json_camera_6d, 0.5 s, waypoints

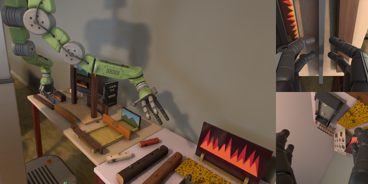R 89 111 771, 40 78 -48, 44 29 85, 126, tips 18 -74 147, 18 74 147, -18 74 147, -18 -74 147. L -726 20 1430, -11 93 34, -70 17 -69, 27, tips 18 21 147, 18 -22 147, -18 -22 147, -18 21 147. Base. Camera 627, 11 -93 -35
{"right": {"position": [0.089, 0.111, 0.771], "rotation": [-0.804, 0.551, 0.222, 0.436, 0.294, 0.851], "gripper": 0.126, "thumb": [0.018, -0.074, 0.147], "index": [0.018, 0.074, 0.147], "middle": [-0.018, 0.074, 0.147], "ring": [-0.018, -0.074, 0.147]}, "left": {"position": [-0.726, 0.020, 1.430], "rotation": [0.704, 0.318, -0.634, -0.701, 0.171, -0.692], "gripper": 0.027, "thumb": [0.018, 0.021, 0.147], "index": [0.018, -0.022, 0.147], "middle": [-0.018, -0.022, 0.147], "ring": [-0.018, 0.021, 0.147]}, "base": [0.000, 0.000, 0.000]}

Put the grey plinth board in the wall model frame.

{"right": {"position": [0.089, 0.111, 0.771], "rotation": [-0.804, 0.551, 0.222, 0.436, 0.294, 0.851], "gripper": 0.126, "thumb": [0.018, -0.074, 0.147], "index": [0.018, 0.074, 0.147], "middle": [-0.018, 0.074, 0.147], "ring": [-0.018, -0.074, 0.147]}, "left": {"position": [-0.726, 0.025, 1.433], "rotation": [0.704, 0.318, -0.635, -0.701, 0.172, -0.692], "gripper": 0.011, "thumb": [0.018, 0.012, 0.147], "index": [0.018, -0.013, 0.147], "middle": [-0.018, -0.014, 0.147], "ring": [-0.018, 0.013, 0.147]}, "base": [0.000, 0.000, 0.000]}
